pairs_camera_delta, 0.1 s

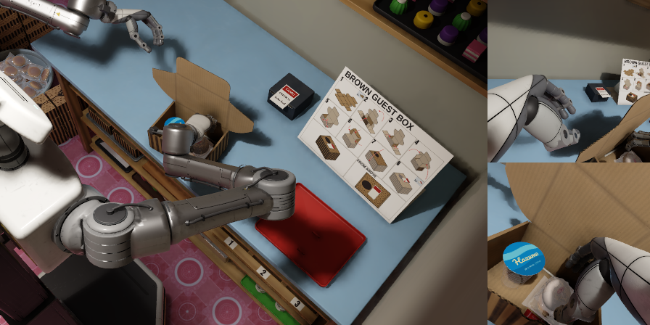R -147 -80 1567, -2 39 92, 48 -80 35, 72, tips 11 7 134, 25 95 135, 7 95 135, -12 95 131. L -278 -363 1521, 46 79 40, -67 61 -43, 27, tips 15 -29 134, 25 -72 135, 6 -73 135, -11 -73 131. Base. Camera 2213, 8 -50 -86

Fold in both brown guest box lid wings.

R: position x=+2 y=-15 z=-27 rotation rx=-0.2 ry=+0.0 rz=+0.0 thumb thumb_x=+0 thumb_y=+0 thumb_z=+0 index index_x=+0 index_y=+0 index_z=+0 middle middle_x=+0 middle_y=+0 middle_z=+0 ring ring_x=+0 ring_y=+0 ring_z=+0 | L: position x=+0 y=+0 z=+0 rotation rx=+0.1 ry=+0.0 rz=+0.0 grip=+1 thumb thumb_x=+0 thumb_y=+0 thumb_z=+0 index index_x=+0 index_y=-1 index_z=+0 middle middle_x=+0 middle_y=+1 middle_z=+0 | base forward=+0 left=+0 turn_left=+0.0
